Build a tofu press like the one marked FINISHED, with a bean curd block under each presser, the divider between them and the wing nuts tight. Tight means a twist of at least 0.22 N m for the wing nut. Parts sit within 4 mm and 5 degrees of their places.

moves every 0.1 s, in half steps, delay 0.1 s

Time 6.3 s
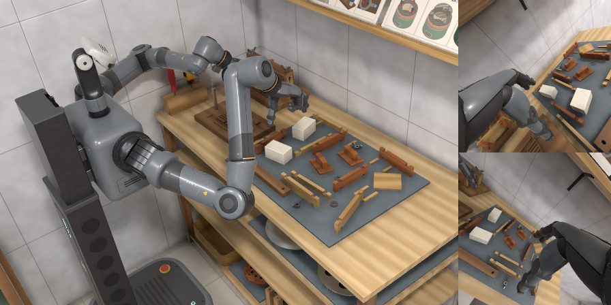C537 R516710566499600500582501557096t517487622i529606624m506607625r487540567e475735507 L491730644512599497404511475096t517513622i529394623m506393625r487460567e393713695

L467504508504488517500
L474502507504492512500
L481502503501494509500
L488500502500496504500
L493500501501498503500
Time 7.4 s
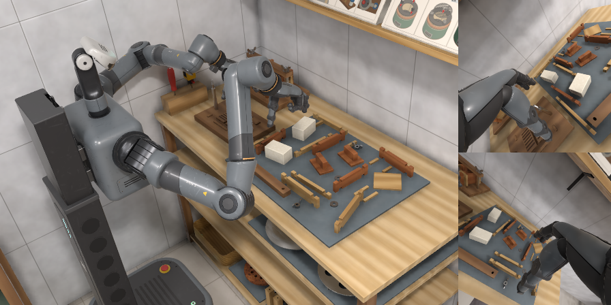C537 R516710566499600500583501556096t517487622i529606623m506607625r487540567e474736506 L482731646500600500406500466096t517513622i529394623m506393625r487460567e393710695

R521534454501518498500e459502447
R522538451501520498500e454500444
R520536452501518498500e455498451
R514526465498514499500e467498465 L500500500
R509516478498510499500e482498482
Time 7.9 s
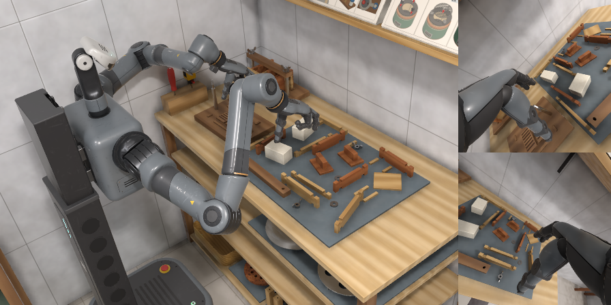C537 R521719555500600501590500543096t517487622i529606623m506607625r487540567e464736493 L482731645500600500406500466096t517513622i529394623m506393625r487460567e393710695

R506508491e492498493
Re497498497
R500500500
hold
hold
B500500496
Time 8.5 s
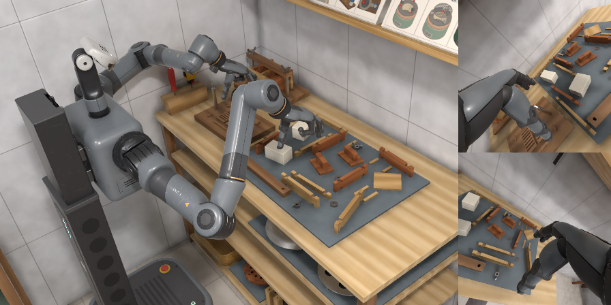C537 R523721552500600500592500539096t517487622i529606623m506607625r487540567e461736490 L482731645500600500406500466096t517513622i529394623m506393625r487460567e393710695

B500500489
B500500480
B500500472
R500500496 B500500466
L501500498 B500500459
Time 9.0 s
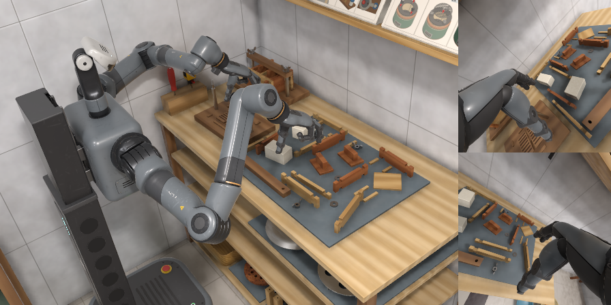C537 R521721544500600500594500535096t517487622i529606623m506607625r487540567e457736485 L486731640500600500404500471096t517513622i529394623m506393625r487460567e399711693

L501500498 B500500453
B500500446
R499500497 L499498497 B500500441
B500500435
B500500431
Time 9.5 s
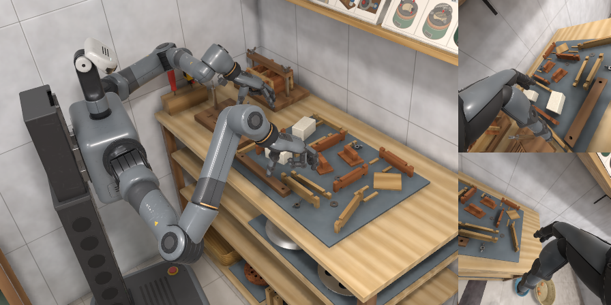C537 R512721515500600500599500517096t517487622i529606623m506607625r487540567e438736470 L495731616500600500401500489096t517513622i529394623m506393625r487460567e420710685

B500500427
L500500500 B500500423
R498498499 B500500420
B500500418
B500500417
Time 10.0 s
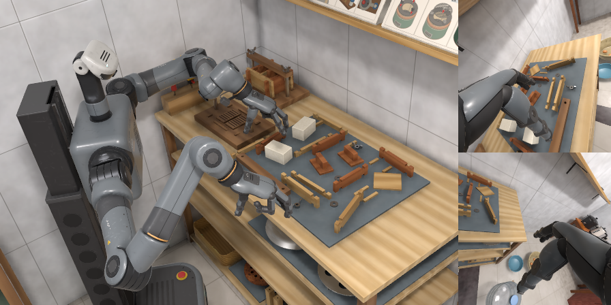C537 R489721477500600500599500489096t517487622i529606623m506607625r487540567e406736454 L501731578500600500401500517096t517513622i529394623m506393625r487460567e448710665

L498500499 B500500416
B500500417
B500500417
B500500419
B500500420
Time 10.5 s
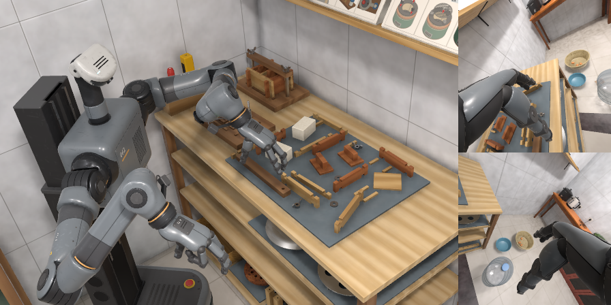C537 R452721443500600500591500458096t517487622i529606623m506607625r487540567e366736447 L495731536500600500411500546096t517513622i529394623m506393625r487460567e471710635

B500500423
B500500427
B500500432
B500500437
R501500503 B500500442
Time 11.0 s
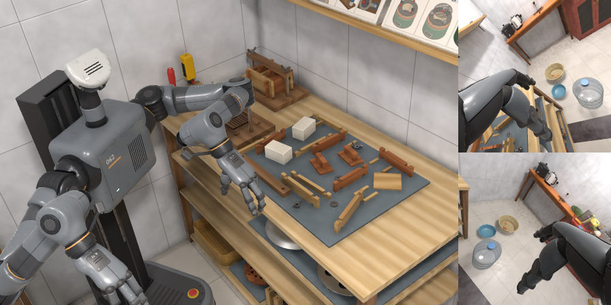C537 R411721424500600500576500435096t517487622i529606623m506607625r487540567e329736453 L478731501500600500428500570096t517513622i529394623m506393625r487460567e484710603

B500500448
R502500501 L501500503 B500500455
B500500462
B500500469
L502498501 B500500476
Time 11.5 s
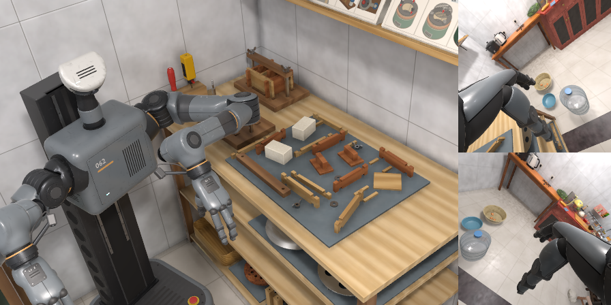C537 R382721418500600500562500421096t517487622i529606623m506607625r487540567e306736462 L462731482500600500443500582096t517513622i529394623m506393625r487460567e487710581

R502498501 B500500483
R504500502 L504500502 B500500490
R504500502 B502500497
B510500501
B521500502
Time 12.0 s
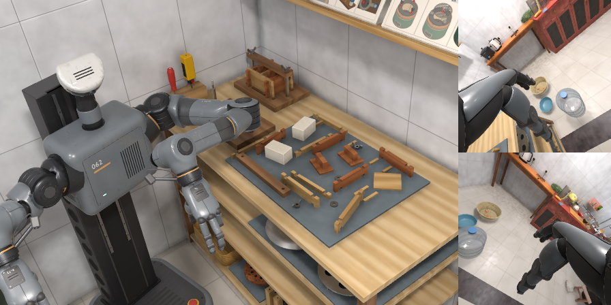C537 R373721418500600500557500418096t517487622i529606623m506607625r487540567e300736465 L456731476500600500447500585096t517513622i529394623m506393625r487460567e487711574

B533500501
B544500501
B552500501
L503502499 B558500501
B563500501
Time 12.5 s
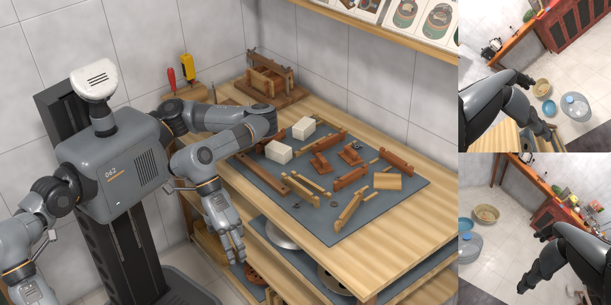C537 R388721404500600500557500418096t517487622i529606623m506607625r487540567e315736451 L471731463500600500447500585096t517513622i529394623m506393625r487460567e501711561

B565500501
B564500501
B560500501
B556500501
B549500500
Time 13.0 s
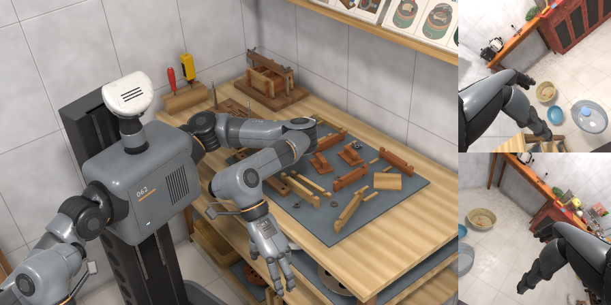C537 R414721380500600500558500418096t517487622i529606623m506607625r487540567e340736428 L497731440500600500447500585096t517513622i529394623m506393625r487460567e526711538

B540500500
B529500500
B517500500
B506500501
B500500506
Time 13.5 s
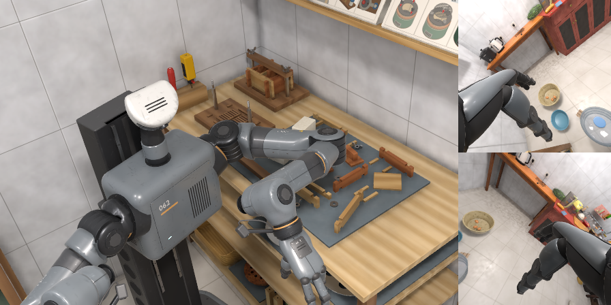C537 R428722367500600500558501418096t517487622i529606623m506607625r487540567e354736414 L511732426500600500447500585096t517513622i529394623m506393625r487460567e540711525

B499500515
B500500526
R507502499 B500500535
B500500544
L503498503 B500500551
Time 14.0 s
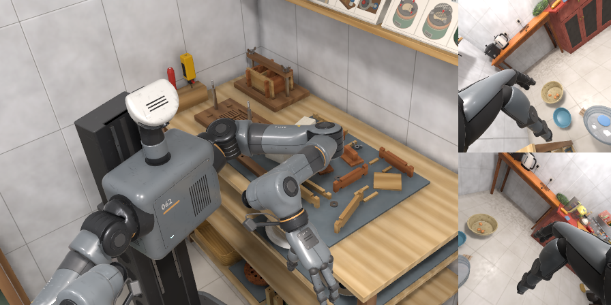C537 R439721368500600500563500423096t517487622i529606623m506607625r487540567e362736410 L517731433500600500441500581096t517513622i529394623m506393625r487460567e540711533

L500498504 B500500558
R502498501 L501500503500498500500 B500500564
B500500570
B500500575
B500500578
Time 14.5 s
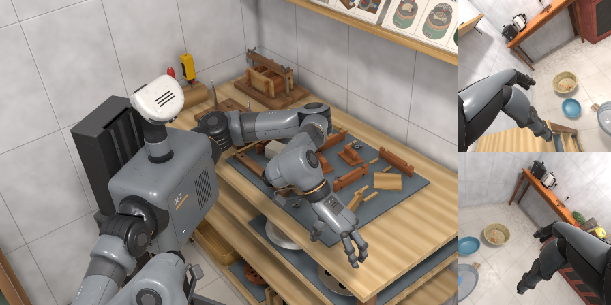C537 R474721377500600500579500439096t517487622i529606623m506607625r487540567e390735400 L536731458500600500424500565096t517513622i529394623m506393625r487460567e536711560

B500500580
B500500581
R501500503 B500500581
B500500581
B500500579
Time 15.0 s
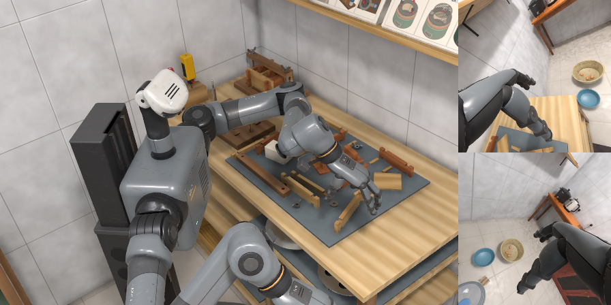C537 R516721400500600500594500465096t517487622i529606623m506607625r487540567e429735397 L551731496500600500408500539096t517513622i529394623m506393625r487460567e520711593

B500500575
R498498499 B500500570
B500500565
B500500559
R498500499 B500500551
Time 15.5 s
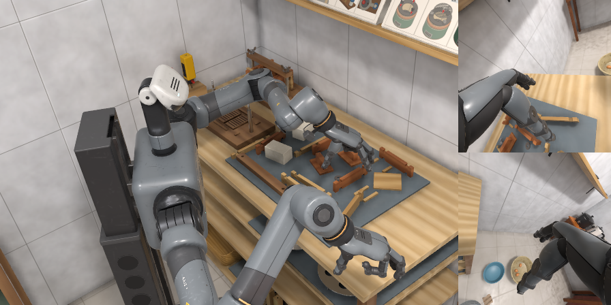C537 R547721432500600500600500492096t517487622i529606623m506607625r487540567e464735405 L554731533500600500401500513096t517513622i529394623m506393625r487460567e498711618

B500500542
R497500497 L499500497 B500500534
B500500525
B500500516
R499500497 L500498496500502500500
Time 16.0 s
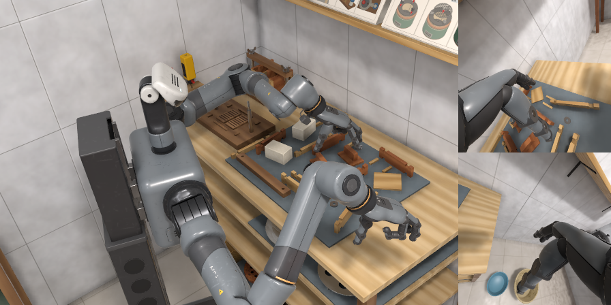C537 R560721452500600500600500507096t517487622i529606623m506607625r487540567e482735413 L552731554500600500400500497096t517513622i529394623m506393625r487460567e483711629

hold
hold
L500500500
hold
hold
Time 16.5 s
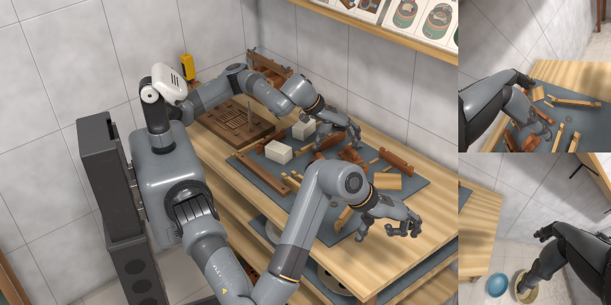C537 R560721453500600500600500509096t517487622i529606623m506607625r487540567e483736414 L551731555500600500400500497096t517513622i529394623m506393625r487460567e482711630

L496508505500496500500t500495501i500504501m500505500
L489520511500490500500t500490502i499510501m500511500
L482542523500482500500t500487502i499511501m500512500
L474560533501472498500t500488501i499512500m500512500
L467578543501464498500i499512500m500512500
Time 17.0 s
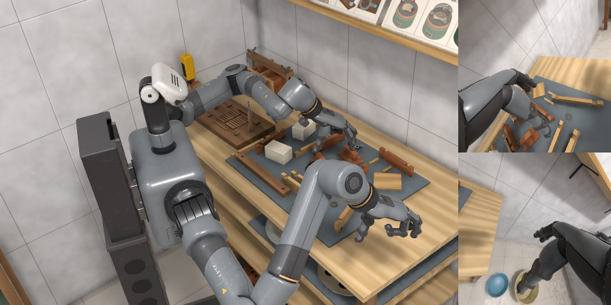C537 R560721453500600500600500508096t517487622i529606623m506607625r487540567e483736414 L549736557500600500401500490085t517505623i528404625m506403625r487460567e481713632

L461590547500460500500i499512500m500512500
L458596550502456501500i499512500m500512500
L461594549502456501500t500498498i499512500m500512500e476532523
L465582544503462499500t500492499i499512500m500512500e477532519
L470566535503470499500t500490500i499511500m500512500e481530514
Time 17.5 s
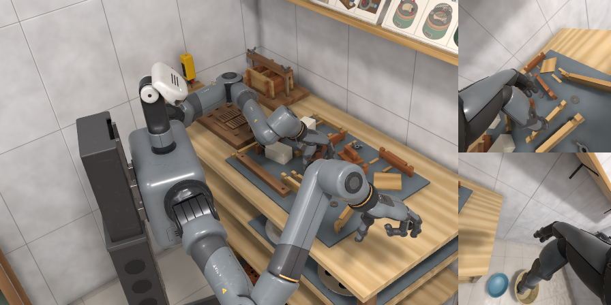C537 R560721453500600500600500508096t517487622i529606623m506607625r487540567e483736414 L539760570501600500412501453058t517496624i526422625m506421625r487460567e474723639

L479546524500478500500t500489500i499506500m500505500
L490528515500486500500t500488500i500503500m500504500
L495514507t500489500
Lt499500500i500501500
Lt500492498i500505498m500506498r500500499
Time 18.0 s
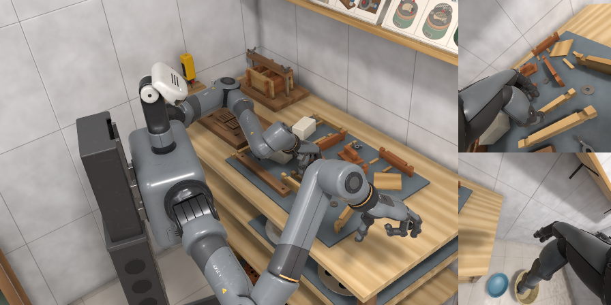C537 R560721453500600500600500509096t517487622i529606623m506607625r487540567e483736414 L534771576502600501422502438031t517480624i525432625m506432625r487460567e471729641

Lt500497500i500500499m500501500r500500499
Lt500494499i500502499m500502499
Lt501486497i500506499m500505498r500500498
L500502500t500499500i500498501m500498500r500500501
L499508502t500495499i500500501m500501500r500499500
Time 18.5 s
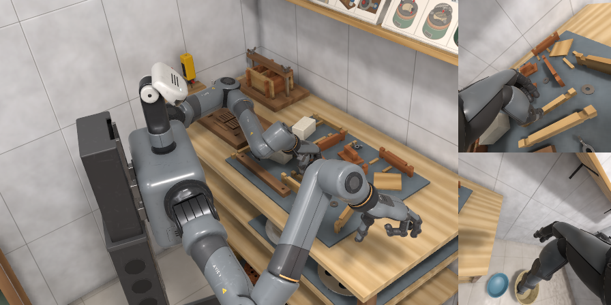C537 R560721453500600500600500508096t517487622i529606623m506607625r487540567e483736414 L534771576502600501422502438020t517472623i525436623m506436623r487460566e471728640

L499516502t499506502i500495501m500495502r500500502
L500530500502498501500r500500501
L500540500t500504501
L502542501499500502500
L500538500
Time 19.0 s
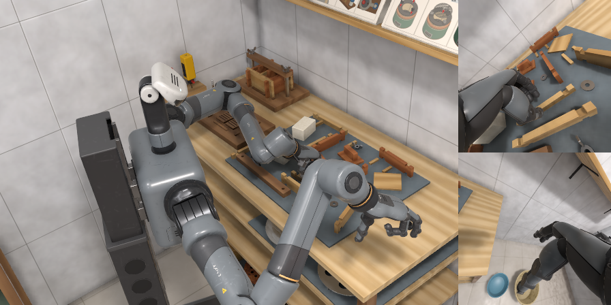C537 R560721453500600500600500508096t517487622i529606623m506607625r487540567e483736414 L534778576501600502422502437024t517473623i525433624m506433625r487460567e471731640

L497528501
L499516502
hold
L500502500
Lt500497500i500502500m500503500
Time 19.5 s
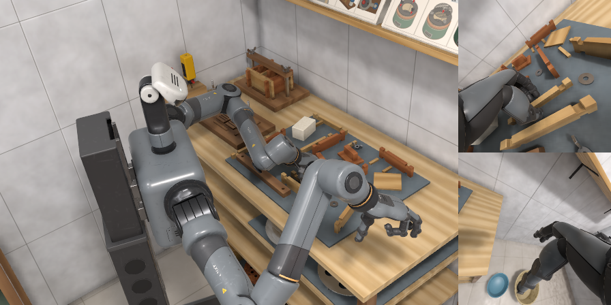C537 R560721453500600500600500508096t517487622i529606623m506607625r487540567e483736414 L534784576501600501422501438024t517474623i525433624m506433625r487460567e470734640

Lt500495500i500504500m500505500
Lm500505500
Lt500496500i500504500m500505500
Lt500496500i500504500m500505500
Li500504500m500505500
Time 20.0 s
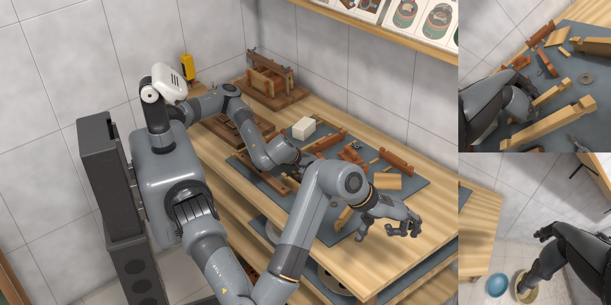C537 R560721453500600500600500508096t517487622i529606623m506607625r487540567e483736414 L534784576501600501422501438015t517469623i525437624m506438625r487460567e470734640

Lt500496500i500504500m500505500
Lt500501500i500504500m500500499
Li500505500m500500499
Lt500495499i500501500m500504499
Lt501486496i500503498m500507498r500500497
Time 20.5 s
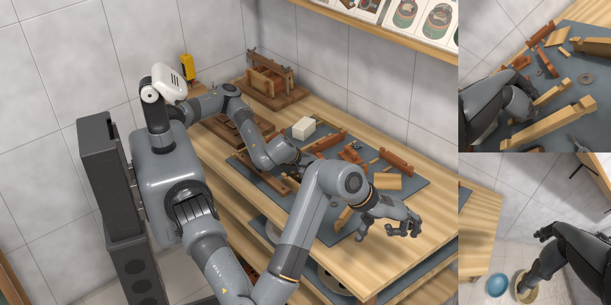C537 R560721453500600500600500508096t517487622i529606623m506607625r487540567e483736414 L534784576501600501422501438010t517468624i524442625m506441624r487460567e470734640

Lt502479493i500506497m500510496
Lt502479492i499508496m500510495r500500497
L500496500t502481493i499509497r500500497
L500490500r500500497
L500476500r500500497e504484502
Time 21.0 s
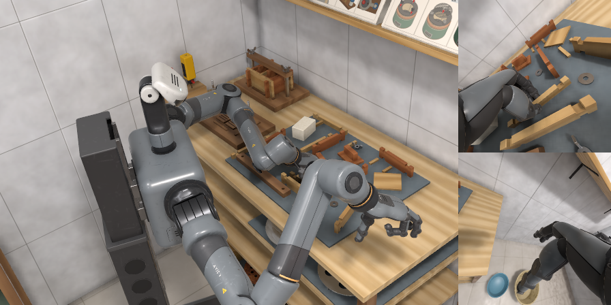C537 R560721453500600500600500508096t517487622i529606623m506607625r487540567e483736414 L534784576501600501422501438006t517465623i525441624m506443625r487460563e470734640

L500466500r500500497
L500460500
L501460498m500510495r500499497
L500468500
L500478500
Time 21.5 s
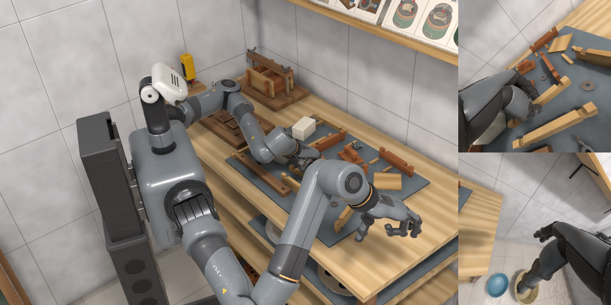C537 R560721453500600500600500508096t517487622i529606623m506607625r487540567e483736414 L534775576501600501422501438006t517465623i525441624m506443625r487459559e471730640

Lr500499499
L500496500
hold
hold
hold
L499496513
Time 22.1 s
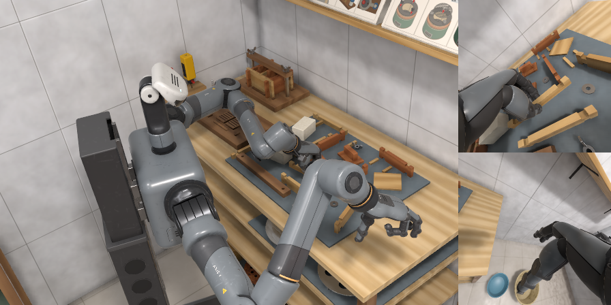C537 R560721453500600500600500508096t517487622i529606623m506607625r487540567e483736414 L534772576501600501422501438006t517465623i525441624m506443625r487458557e471729640

L499490530
L497480555
L497472576500502500500e440468547
L497464598e420456554
L493458612500502500500e408452551
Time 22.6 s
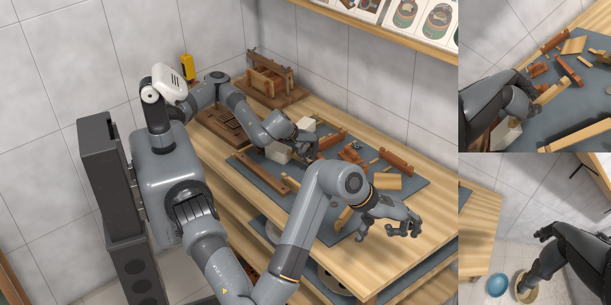C537 R560721453500600500600500508096t517487622i529606623m506607625r487540567e483736414 L534767590501600502421501438006t517465623i525441624m506443625r487458557e463725647

L494458616500502500500e403454543
L491460617501502498500e402448529
L485466617503502499500
L473474614502502501500
L463484612500502500500
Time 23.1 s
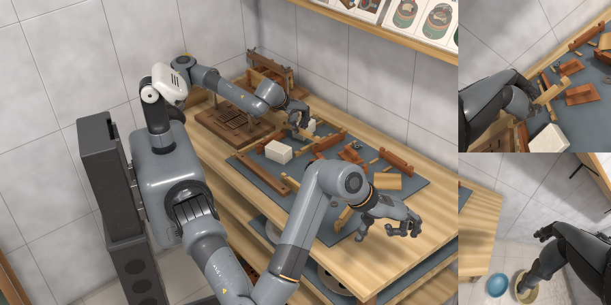C537 R560721453500600500600500509096t517487622i529606623m506607625r487540567e483736414 L530757622501600502420502440006t517465623i525441624m506443625r487458557e436711657

L452492612500502500500
L446496612500502500500
L444498611501502498500
L444500611501502498500
L442500610500504500500
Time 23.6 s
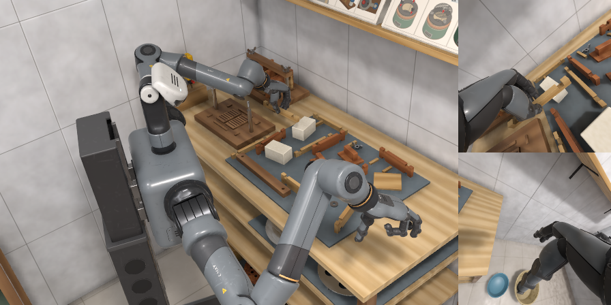C537 R560721453500600500600500509096t517487622i529606623m506607625r487540567e483736414 L516755652502600503419503442006t517465623i525441624m506443625r487458557e408695652

L436506604
L430512597500502500500e454468464
L421522589502502501500t501482494m500511495r500499499e458474466
L416530580503504499500
L418538570
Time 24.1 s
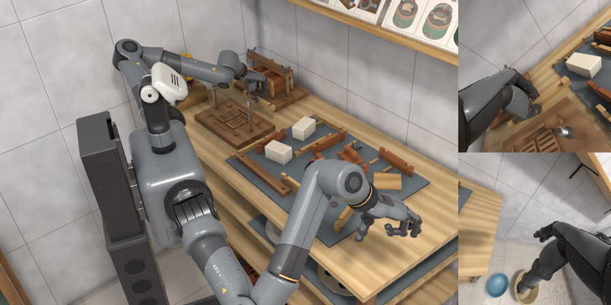C537 R560721453500600500600500508096t517487622i529606623m506607625r487540567e483735414 L496759679502600503417503445006t517465623i525441624m506443625r486457556e393684641

L426542560500502500500
L445546545
L465544527
L483534510
L495522502
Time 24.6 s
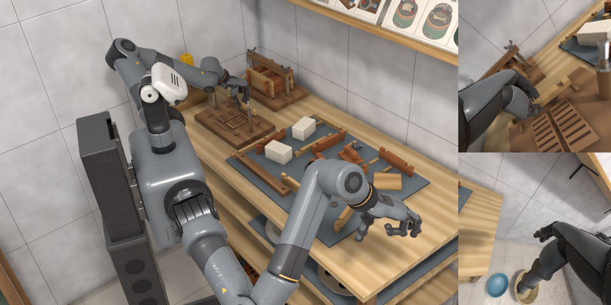C537 R560721453500600500600500509096t517487622i529606623m506607625r487540567e483736414 L481770691502600503416503446006t517465623i525442624m506443625r486457556e390681637

L500510500
L500504500
hold
L500500500500502500500
hold
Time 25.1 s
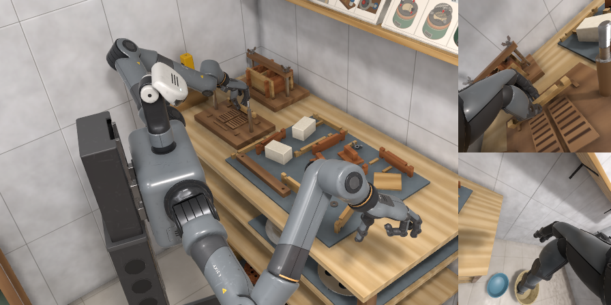C537 R560721453500600500600500508096t517487622i529606623m506607625r487540567e483736414 L481773691502600503416503446006t517465623i525442624m506443625r486457556e391682638

hold
hold
L502502501
L503506499
L504508500
L504512500
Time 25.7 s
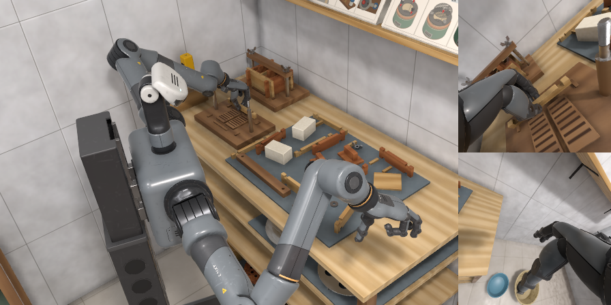C537 R560721453500600500600500508096t517487622i529606623m506607625r487540567e483736414 L481774691502600503415503447006t517465623i525442624m506443625r486457556e391682639

L502518501
L503518499
L503516499
L500512500
L497508501
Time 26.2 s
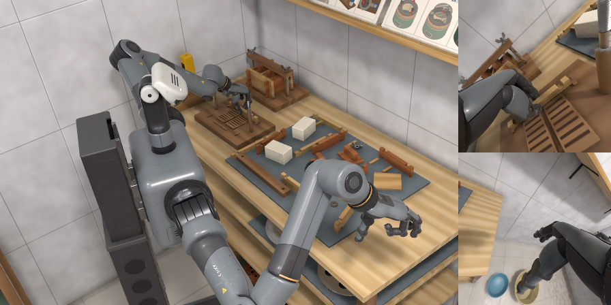C537 R560721453500600500600500508096t517487622i529606623m506607625r487540567e483736414 L482778691502600503415503447006t517465623i525442624m506443625r486457556e392684641

hold
L500502500
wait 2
Lt502487496i499507498m500509496
Lt501495499i500502499m500503499
Lt500501500i500499500m500499500
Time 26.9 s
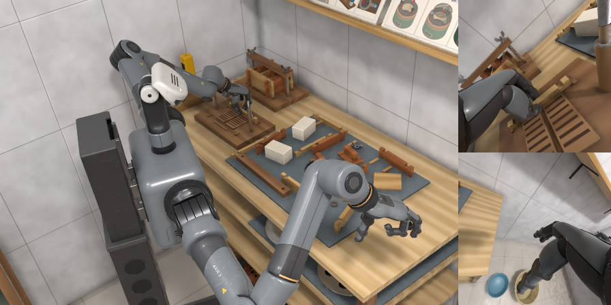C537 R560721453500600500600500508096t517487622i529606623m506607625r487540567e483736414 L482779691502600503415503447007t517465623i525442625m506443625r486457556e392685641

Lt500501500i500499500m500499500
Lt500502500i500498500m500498500
Lt500503500i500498500m500498500
Lt500505500i500496500m500494499r500501502
Lt500506500i500496500r500501505
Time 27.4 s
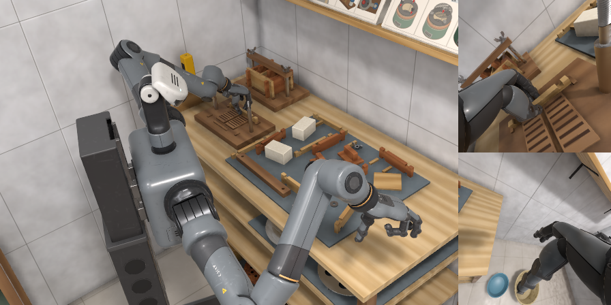C537 R560721453500600500600500508096t517487622i529606623m506607625r487540567e483736414 L482779691502600503415503447011t517467623i525439625m506440625r486457556e392685641

Lt500507501i500498500r500501505
Lm500499500r500501505
L500500500t500505501r500501505
L499496502r500501505
L500488500
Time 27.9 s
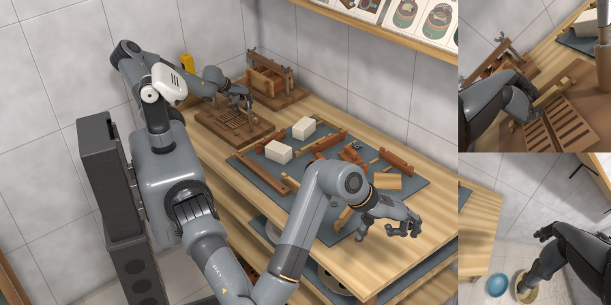C537 R560721453500600500600500508096t517487622i529606623m506607625r487540567e483736414 L482779691502600503415503447020t517472624i525436625m506435624r487459563e392685641

L507472499t500499500r500501502
L519460495t500497500
L543458485
L568466476t500501500i500497500m500497500
L593480467498498499500
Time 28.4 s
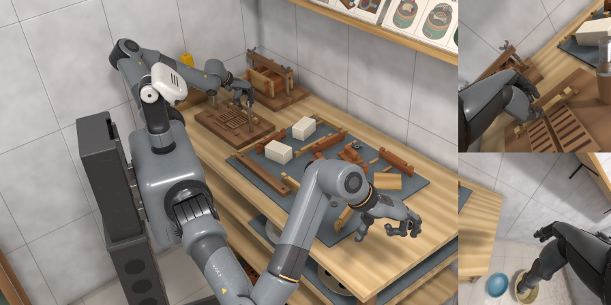C537 R560721453500600500600500509096t517487622i529606623m506607625r487540567e483735414 L486771689502600503415504447020t517472624i525436625m506435624r487460567e393683640

L611490461
L620494460500496500500
L621496458
L621496456500498500500
L621496456500498500500
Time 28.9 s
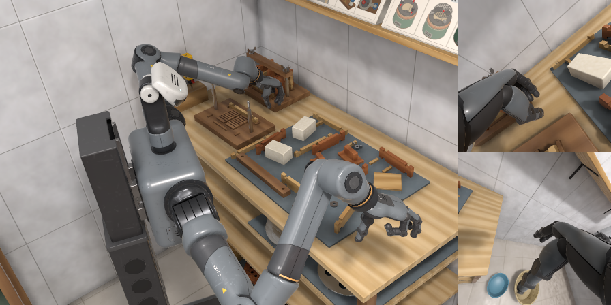C537 R560721453500600500600500508096t517487622i529606623m506607625r487540567e483736414 L516768679502600502417502445025t517474624i525433625m506432624r487460567e408697653

L621496456501496498500e603560518
L619496458
L617498457503498499500
L609504460
L591510468501498498500
